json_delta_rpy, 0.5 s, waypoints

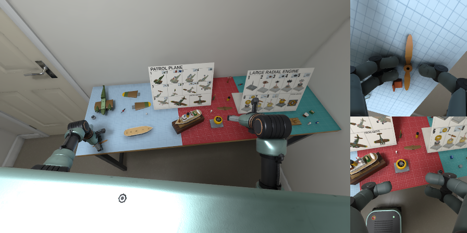R 459 -265 318, 60 -5 -80, 1 -100 8, 48, tips 0 -34 129, 12 32 130, -12 31 131. L 386 504 -1, 0 0 -100, -83 -55 0, 29, tips 0 24 129, 12 -23 130, -12 -22 130. Base. Camera 119 6 863, 51 4 -86, 8 -100 0

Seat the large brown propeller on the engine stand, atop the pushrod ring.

{"right": {"position": {"x": -0.1, "y": -0.1, "z": 0.0}, "thumb": {"thumb_x": 0.0, "thumb_y": 0.1, "thumb_z": 0.0}, "index": {"index_x": 0.0, "index_y": 0.1, "index_z": -0.1}, "middle": {"middle_x": 0.0, "middle_y": 0.1, "middle_z": -0.1}}, "left": {"position": {"x": 1.0, "y": -0.5, "z": -0.2}, "grip": 0.13, "thumb": {"thumb_x": 0.0, "thumb_y": -6.5, "thumb_z": -0.1}, "index": {"index_x": 0.0, "index_y": 8.1, "index_z": 0.0}, "middle": {"middle_x": 0.0, "middle_y": 6.5, "middle_z": 0.0}}, "base": {"forward": 0.0, "left": 0.1, "turn_left": 0.0}}
